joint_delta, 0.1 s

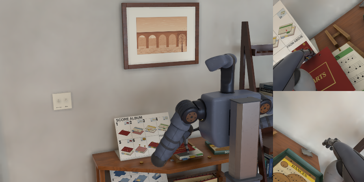R joints 18 74 -64 134 -29 -62 99, 451 -280 132, 53 -3 -85, 85 -5 53, 96, tips 15 -31 111, 21 125 112, 4 126 113, -12 125 109, -29 121 88. L joints 16 25 -50 123 -3 -86 58, 442 76 74, 8 -7 -99, -100 -2 -8, 96, tips 17 24 117, 21 -119 117, 4 -118 118, -13 -118 116, -28 -110 98. Torso joints 730. Base. Camera -1315 902 886, 94 -27 -20, -28 -96 -3

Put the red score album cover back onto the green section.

R500501500500500501501500t500500500i500500500l500500500 L513444471468464475501500t495497501i500512505m501504501r501509503 B500500500
